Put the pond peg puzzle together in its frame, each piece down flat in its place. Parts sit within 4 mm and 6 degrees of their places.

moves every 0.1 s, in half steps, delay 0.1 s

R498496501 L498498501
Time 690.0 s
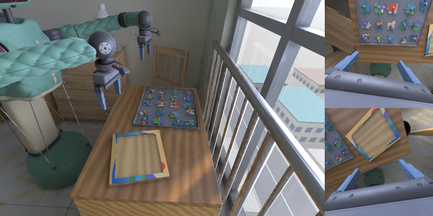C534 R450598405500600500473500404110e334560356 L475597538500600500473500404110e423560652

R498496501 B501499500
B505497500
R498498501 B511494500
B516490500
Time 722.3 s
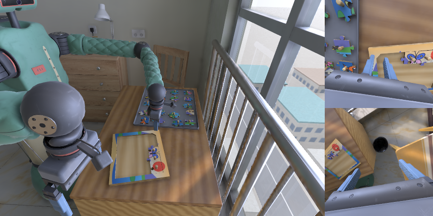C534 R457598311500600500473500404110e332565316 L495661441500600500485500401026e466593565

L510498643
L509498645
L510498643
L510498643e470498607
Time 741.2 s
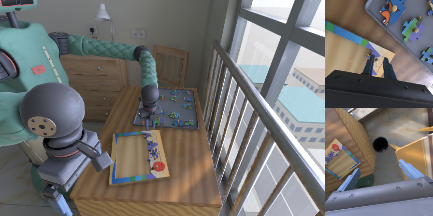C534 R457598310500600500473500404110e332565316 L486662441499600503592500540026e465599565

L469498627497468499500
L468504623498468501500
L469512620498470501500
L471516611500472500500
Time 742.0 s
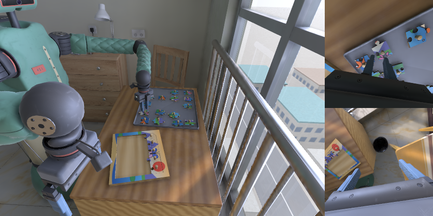C534 R457598311500600500473500404110e332566316 L475665487500600500569500573026e456602612

hold
L499498503
hold
hold
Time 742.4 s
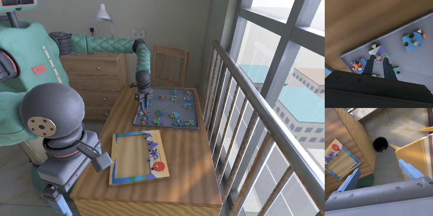C534 R457598310500600500473500404110e332566316 L475666489500600500567500574026e455602614

hold
L498500501
L498510501
L498520501
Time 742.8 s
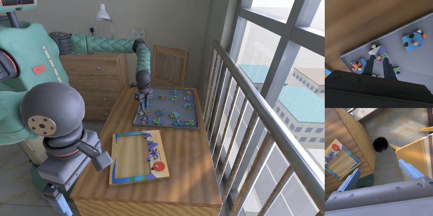C534 R457598311500600500473500404110e332566316 L474666489500600500567500574026e455602614

L499522503
L499520503
L499516503
L499510503500498500475
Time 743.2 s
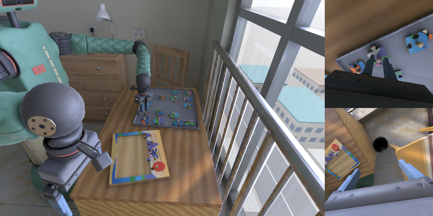C534 R457598310500600500473500404110e332566316 L474671489500600500567500574026e455604614

hold
hold
hold
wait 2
L499476496500504500500
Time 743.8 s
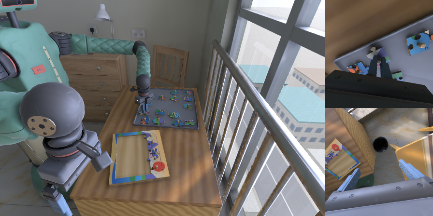C534 R457598310500600500473500404110e332566316 L474672489500600500567500574010e454605614

L499454487500512500500
L502444458500534500500
L505452431500554500500
L506466407500570500500
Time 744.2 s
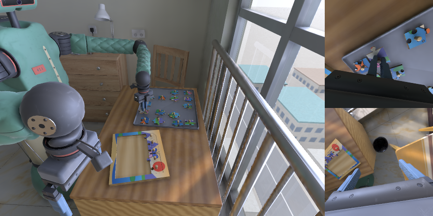C534 R457598311500600500473500404110e332566316 L475665485500600500575500566010e456602610

L507482400497580499500
L507492396497582499500
L507496396497582499500e523492385
L506496398500582500500e517494383
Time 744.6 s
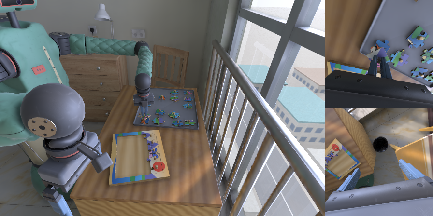C534 R457598310500600500473500404110e332566316 L477661463500600500599500514010e463600589

L508496396499584498500e512498381
L508496391499586498500
L507496394497584499500
L507496394498584501500
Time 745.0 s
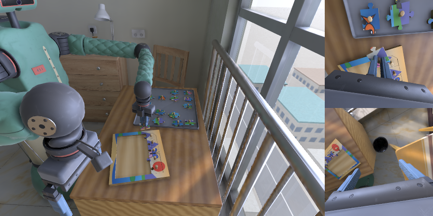C534 R457598310500600500473500404110e332566316 L479661441500600501589500455010e465597566

L507498396500584500500
L507496396499584498500
L507496394497586499500
L509496393497584499500
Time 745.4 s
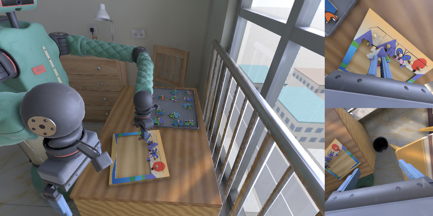C534 R457598310500600500473500404110e332566316 L480661417499600501546501411010e464596543

L508498397499582498500
L508502397499582498500
L507506405499578498500
L505508422497564499500
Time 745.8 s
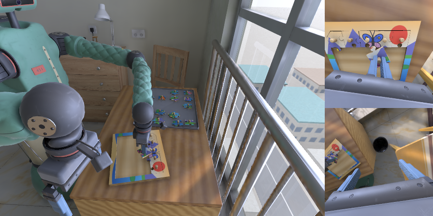C534 R457598310500600500473500404110e332566316 L482661394499600501485500401010e458596518

L504506440497550499500
L504504466499530498500
L498502486499514498500
hold
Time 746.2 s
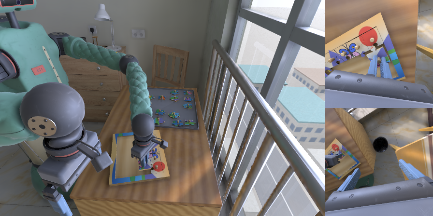C534 R457598310500600500473500404110e332565316 L484664380500600500450500414010e452596503

hold
L499496503
hold
L498498501
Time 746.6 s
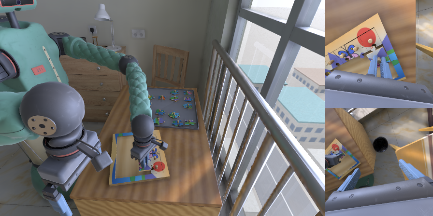C534 R457598310500600500473500404110e332565316 L484664379500600500448500415010e451597503

L499508503
L497518503
L497520503
L498514501
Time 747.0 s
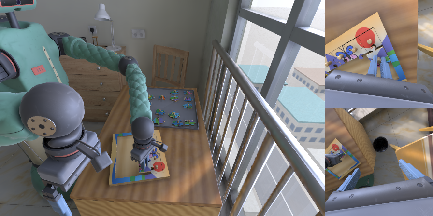C534 R457598310500600500473500404110e332565316 L483667379500600500448500415010e451598502

L499506503
L499500503
L499498503
hold
hold
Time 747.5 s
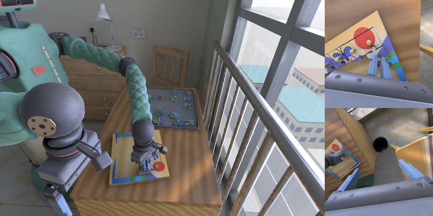C534 R457598310500600500473500404110e332565316 L483669379500600500448500415010e451599502

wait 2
L499498503500502500500
L500500504
L497504503
L497506503
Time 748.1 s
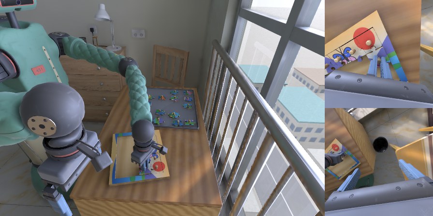C534 R457598310500600500473500404110e332565316 L484670379500600500447500415010e451600502

L499506503
L499504503
hold
hold
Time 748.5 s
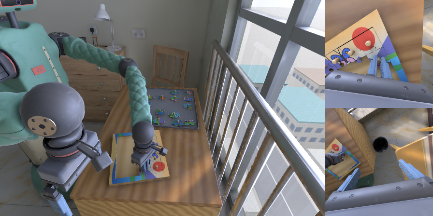C534 R457598310500600500473500404110e332565316 L484671379500600500447500415010e450600502

hold
L501496502500498500500
L501496502500498500515
hold
hold
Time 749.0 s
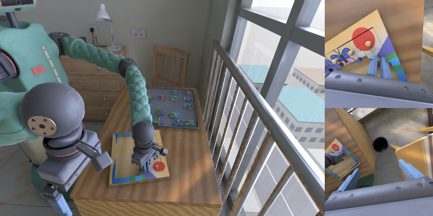C534 R457598310500600500473500404110e332565316 L484671379500600500448500415011e450601501

hold
L500492504
L500476504
L501458508500498500500
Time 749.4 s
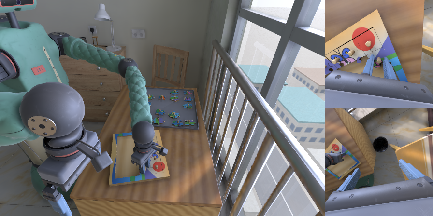C534 R457598310500600500473500404110e332565316 L484671379500600500448500415026e450600502

L515450526500490500500
L531454550500480500500
L551470579498468501500
L566486600498458501500
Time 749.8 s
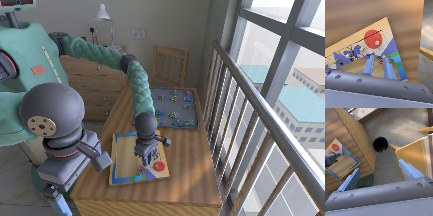C534 R457598310500600500473500404110e332565316 L487663385500600500455500411026e454596507

L576494614500454500500
L576496614500454500500
L575496610500454500500
L575498610501454502500
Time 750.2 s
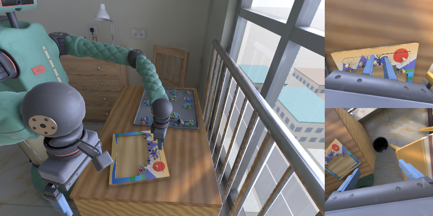C534 R457598311500600500473500404110e332565316 L503661407500600499486499401026e461595528

L576496614501452502500
L573498611500454500500
L577498616502452499500
L575500612500454500500
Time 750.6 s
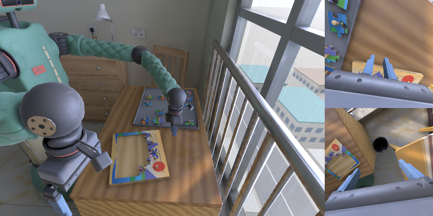C534 R457598310500600500473500404110e332566316 L520661431500600500521500402026e465595546

L575506612500454500500
L571512605500456500500
L564514595500460500500
L550514575500468500500
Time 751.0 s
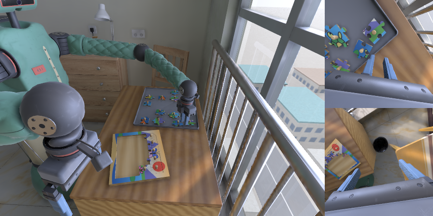C534 R457598311500600500473500404110e332566316 L536663454499600500553500415026e466596560

L532510552502480499500
L515504526501490497500
L504500509
hold
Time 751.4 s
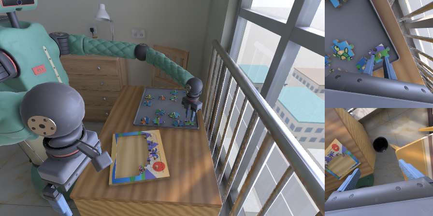C534 R457598310500600500473500404110e332566316 L544666465500600500566500425026e465597566

hold
L497498503
L499508503
L499520503
L499524503
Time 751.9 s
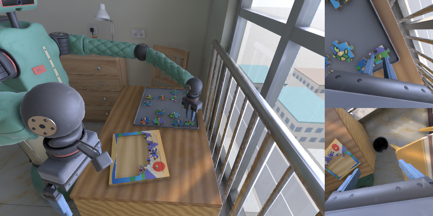C534 R457598311500600500473500404110e332566316 L544667466500600500567500425026e465597566

L499520503
L499512503
L499506503500500500475
hold
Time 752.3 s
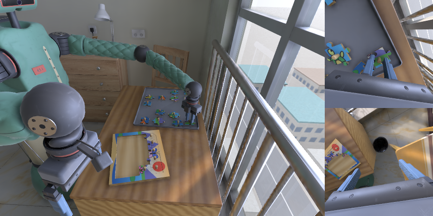C534 R457598310500600500473500404110e332566316 L544672466500600500567500425026e465600565

hold
hold
hold
hold
L495476498500502500500
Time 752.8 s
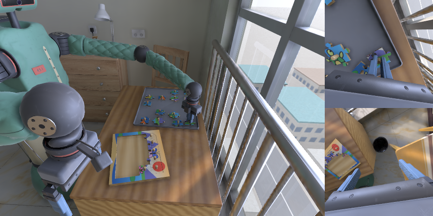C534 R457598310500600500473500404110e332566316 L544672466500600500567500425011e465600565

L487456488500506500500
L467444466498518501500
L446448442498532501500
L432464422500542500500
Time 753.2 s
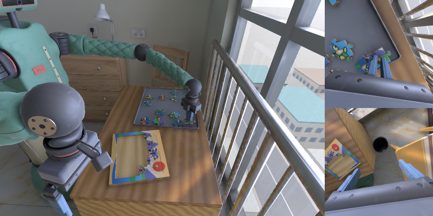C534 R457598310500600500473500404110e332566316 L541665462500600500562500421011e465597565

L425482411500546500500
L423494410500546500500
L423496410500548500500
L421496411500548500500
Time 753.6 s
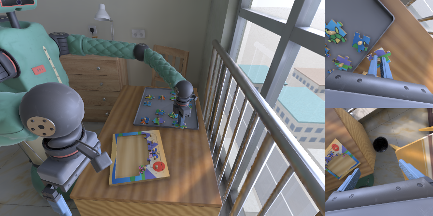C534 R457598310500600500473500404110e332566316 L526661444500600500533500406011e465595556

L421496411500548500500
L421496411498548501500
L420496409498548501500
L424498412500546500500
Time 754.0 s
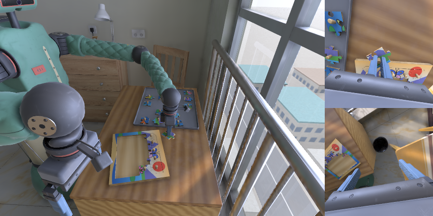C534 R457598310500600500473500404110e332566316 L509661424500600500496500400011e464595543

L420500409500548500500
L424502412500546500500
L428504419498544501500
L437508430498538501500
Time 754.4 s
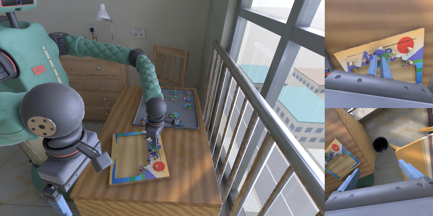C534 R457598310500600500473500404110e332566316 L493662404500600500463500407011e461595527

L451508449499528498500
L471504471499516498500
L487500488498508501500
hold
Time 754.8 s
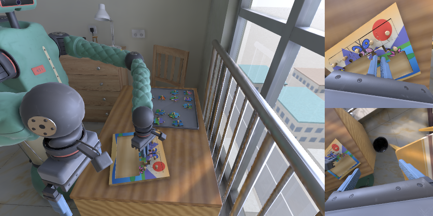C534 R457598310500600500473500404110e332565316 L482664392500600500443500418011e457596517

hold
hold
L498498501
L496506501
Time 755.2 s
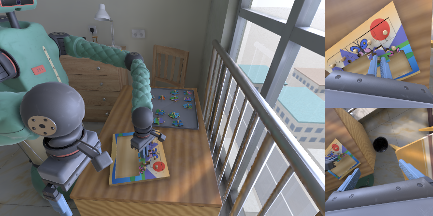C534 R457598310500600500473500404110e332565316 L482664392500600499442499418011e457597517

L497514503
L497514503
L499510503
L499506503
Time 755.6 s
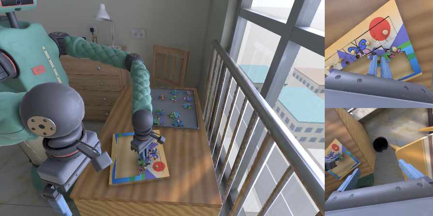C534 R457598310500600500473500404110e332565316 L482667392500600499442499418011e457598516

hold
hold
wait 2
L497498503
L497502503
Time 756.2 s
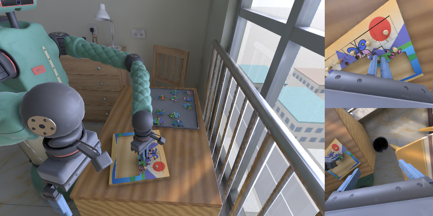C534 R457598310500600500473500404110e332565316 L482668392500600499442499418011e457599516

L499506503
L499506503
L499506503
L499504503
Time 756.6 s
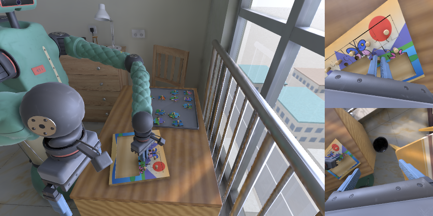C534 R457598310500600500473500404110e332565316 L482670392500600500442499418011e457600516

hold
hold
L499498503
L501498502500500500515
hold
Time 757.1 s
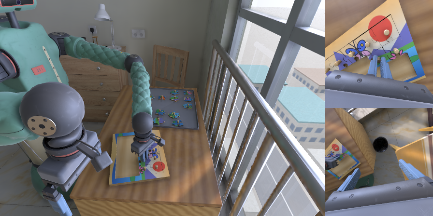C534 R457598310500600500473500404110e332565316 L482670392500600500442499418011e457600516

hold
hold
L499492503
L499476503
L501460508
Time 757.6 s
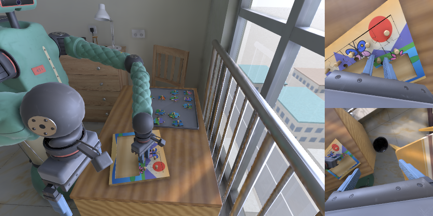C534 R457598310500600500473500404110e332565316 L482670392500600500442499418026e457600516

L506454532500498500500
L516458560500494500500
L527472593500492500500
L534486616500490500500
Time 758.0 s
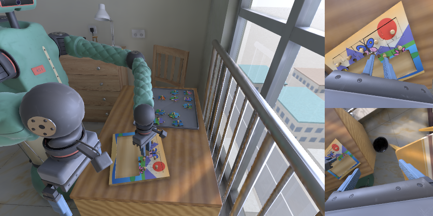C534 R457598310500600500473500404110e332565316 L484662398500600500444500417026e460596523

L536496628500488500500
L537498630500486500500
L537496629501486502500
L538496631501486502500
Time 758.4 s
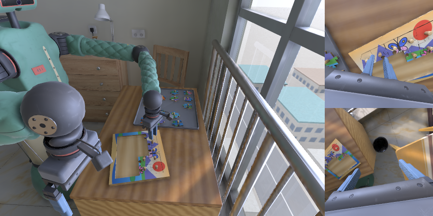C534 R457598311500600500473500404110e332566316 L492661424501600499451500413026e465594549

L538498631500488500500
L538498631500488500500
L539498633503486501500
L539498635503486501500
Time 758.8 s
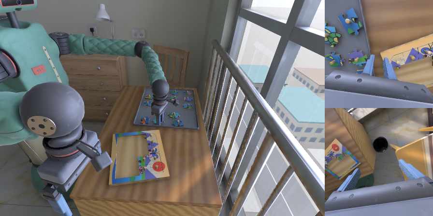C534 R457598310500600500473500404110e332566316 L500661452500600499460499408026e465594574

L537498629500488500500
L540496631500488500500
L539496633500486500500
L538498631500486500500e475500581
